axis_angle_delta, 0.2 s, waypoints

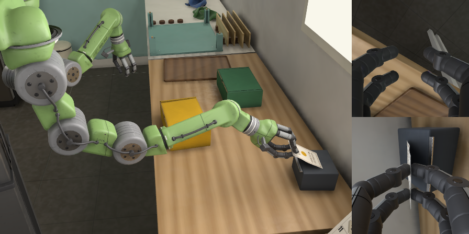R 755 -351 987, 75 -39 -53, -47 24 -85, 0, tips 18 -5 146, 18 6 146, -18 5 145, -18 -6 146. L 459 417 1001, 16 4 -99, -26 97 0, 30, tips 18 24 147, 18 -23 146, -18 -23 146, -18 23 147. Base. Camera 60 -1029 1711, 34 77 -55, 91 -42 -3

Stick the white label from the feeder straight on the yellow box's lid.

right position: -0.1 0.5 4.3; thumb: 0.0 1.0 -0.5; index: 0.0 -1.3 -0.7; middle: 0.0 -1.4 -0.7; ring: 0.0 1.4 -0.7
left position: 0.0 0.0 0.0; rotation: 0.02 0.08 1.00 0.6; gripper: 3.0; thumb: 0.0 0.1 0.0; index: 0.0 0.0 0.0; middle: 0.0 0.0 0.0; ring: 0.0 0.0 0.0
base: 0.0 0.0 0.0
